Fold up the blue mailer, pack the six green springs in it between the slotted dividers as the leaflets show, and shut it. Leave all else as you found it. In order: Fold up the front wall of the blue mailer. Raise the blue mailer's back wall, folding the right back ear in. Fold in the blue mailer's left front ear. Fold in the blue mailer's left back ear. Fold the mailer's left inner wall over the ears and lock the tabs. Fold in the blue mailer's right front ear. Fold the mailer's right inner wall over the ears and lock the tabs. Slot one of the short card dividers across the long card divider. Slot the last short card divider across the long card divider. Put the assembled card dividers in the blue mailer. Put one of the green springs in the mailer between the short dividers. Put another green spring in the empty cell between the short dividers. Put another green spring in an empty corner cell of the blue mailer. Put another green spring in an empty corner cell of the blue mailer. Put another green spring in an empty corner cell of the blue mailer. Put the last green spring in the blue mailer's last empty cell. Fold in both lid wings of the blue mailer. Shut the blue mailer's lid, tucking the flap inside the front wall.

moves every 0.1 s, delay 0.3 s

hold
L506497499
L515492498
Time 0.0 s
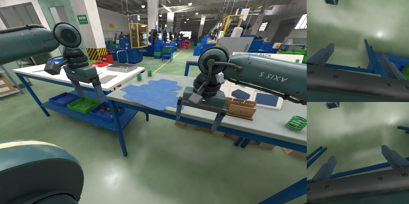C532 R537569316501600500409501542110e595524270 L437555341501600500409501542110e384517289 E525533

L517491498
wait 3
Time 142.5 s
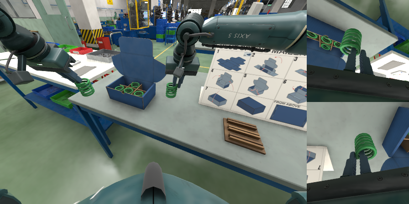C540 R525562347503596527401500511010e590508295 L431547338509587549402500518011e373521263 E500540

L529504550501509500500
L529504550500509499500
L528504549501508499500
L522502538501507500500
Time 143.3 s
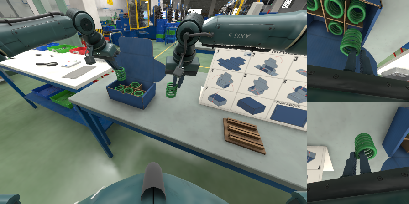C540 R525562347503596527401500511010e590508295 L455552379520587545409500541011e400517294 E500540

L500499499
L500501500
L501510502e501500501
L502520503
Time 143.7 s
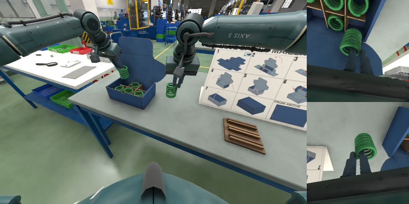C540 R525562347503596527401500511010e590508295 L457552382521587545410500543011e403518297 E500540

L502524502500501500500
L500522500
L499512500
hold
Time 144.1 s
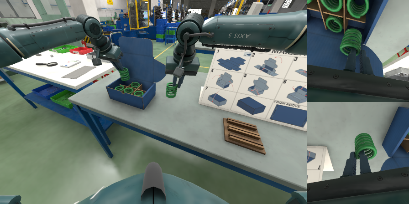C540 R525562347503596527401500511010e590508295 L458556383521587545409500542011e403519297 E500540

hold
hold
hold
hold
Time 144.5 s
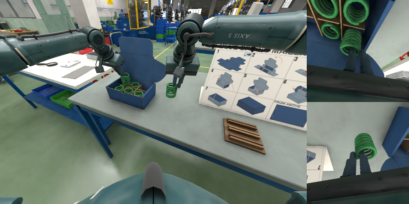C540 R525562347503596527401500511010e590508295 L458563384522587545410500543011e402522298 E500540

L501499499
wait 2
L500498500
hold
L500500500
L500506500
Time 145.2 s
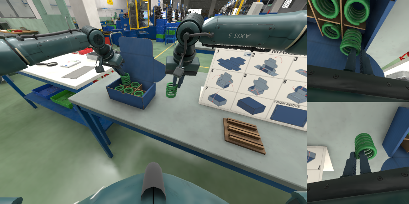C540 R525562347503596527401500511010e590508295 L458563383522587545410500543011e402522298 E500540

L500512500
L500519499
L500523499
L499522500
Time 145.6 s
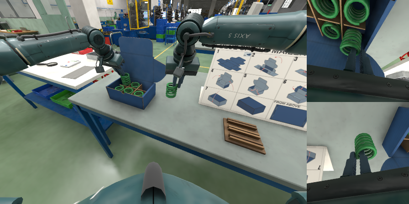C540 R525562347503596527401500511010e590508295 L458564384522587545410500543011e402522298 E500540

L500517500
L500509499
hold
hold
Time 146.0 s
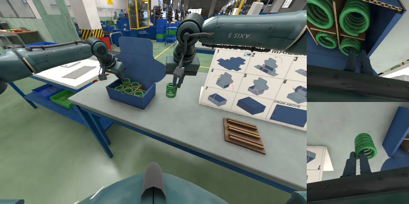C540 R525562347503596527401500511010e590508295 L458572384522587545410500543011e401526298 E500540

hold
L500499500500500500500
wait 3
R494494503500502500500 L500500500500500500510
R486487508500504500500 L500500500500500500505
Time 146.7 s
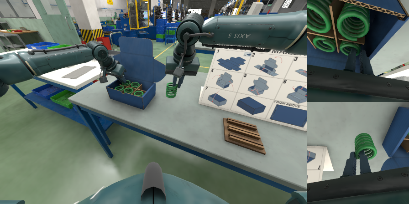C540 R525562347503596527401500511010e590508295 L458574384522586546410500543011e401527298 E500540

R474479514500507500500
R466474518500509500500 L500498500
R461478521501511500500 L500489500
R459486522501512501500 L500478499
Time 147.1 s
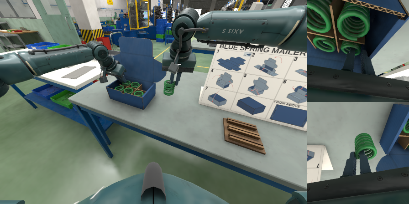C540 R521558350504596527401500516010e586507296 L458574384522586546410500543016e401527298 E500540

R458499523500512501500 L501470499
R459509523500511500500 L501470500
R467512519501509500500 L500481500
R478509513501506500500
